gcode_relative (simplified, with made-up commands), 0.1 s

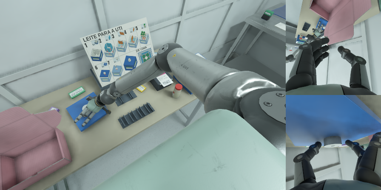R 638 25 48, 47 52 -72, -70 71 6, 65, tips 0 -43 145, 23 101 131, 0 41 146, -23 103 129. L 459 443 412, 44 -56 -70, 79 62 0, 24, tips 0 21 145, 23 -20 147, 0 -20 147, -23 -20 147. Base. Camera 116 -35 785, 48 -30 -82, -53 -85 0

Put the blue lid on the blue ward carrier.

T1 G91 G1 X0.0 Y0.0 Z0.0 A0.0 B0.0 C0.0 S54.0
T1 M100 (thumb) 0.0 3.6 0.0
T1 M100 (middle) 0.0 -3.6 0.0
T2 G91 G1 X0.0 Y0.0 Z0.0 A0.0 B0.0 C0.0 S23.4
